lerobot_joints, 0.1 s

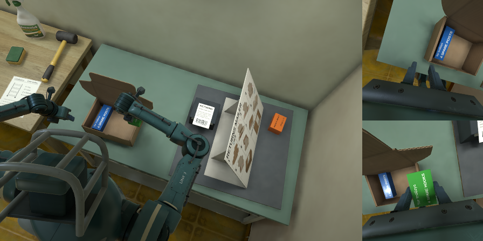R joints 84 6 -82 93 70 -96 79, 456 54 211, 25 1 -97, 9 -100 1, 52. L joints 64 94 -74 132 80 -66 53, 344 345 157, 25 -11 -96, 19 -97 16, 31. Torso joints 434. Base. Camera 27 -282 1262, 42 13 -90, 38 -92 5
{"right_j1.pos": 84.2, "right_j2.pos": 6.4, "right_j3.pos": -81.5, "right_j4.pos": 92.5, "right_j5.pos": 69.8, "right_j6.pos": -95.8, "right_j7.pos": 78.6, "right_grip.pos": 48, "left_j1.pos": 63.7, "left_j2.pos": 94.0, "left_j3.pos": -74.3, "left_j4.pos": 132.3, "left_j5.pos": 79.8, "left_j6.pos": -65.8, "left_j7.pos": 52.7, "left_grip.pos": 28, "t1.pos": 433.7, "forward.pos": 0.0, "left.pos": 0.0, "turn_left.pos": 0.0}

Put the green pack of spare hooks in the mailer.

{"right_j1.pos": 80.2, "right_j2.pos": 1.1, "right_j3.pos": -85.0, "right_j4.pos": 88.4, "right_j5.pos": 65.3, "right_j6.pos": -92.4, "right_j7.pos": 80.5, "right_grip.pos": 45, "left_j1.pos": 63.6, "left_j2.pos": 94.0, "left_j3.pos": -74.4, "left_j4.pos": 132.3, "left_j5.pos": 79.8, "left_j6.pos": -65.8, "left_j7.pos": 52.7, "left_grip.pos": 28, "t1.pos": 433.7, "forward.pos": 0.0, "left.pos": 0.0, "turn_left.pos": 0.0}
